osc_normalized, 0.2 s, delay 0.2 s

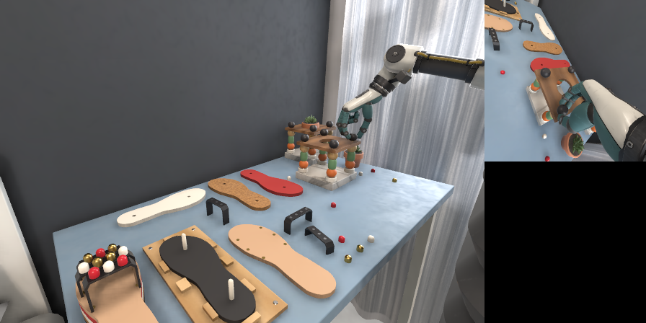R 466 -409 148, -1 0 -100, 84 54 -1, 17, tips 14 32 123, 24 64 125, 6 65 125, -10 40 62, -21 40 56. Base. Camera 142 373 346, 69 -64 -33, -69 -72 -4

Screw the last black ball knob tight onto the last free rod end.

[0.001, 0.000, 0.000, -0.004, 0.001, -0.579, 0.96, -0.005, -0.036, 0.014, 0.004, 0.023, 0.008, 0.000, 0.022, 0.011, 0.000, 0.003, -0.008, -0.002, 0.006, -0.008, 0.000, 0.000, 0.000]
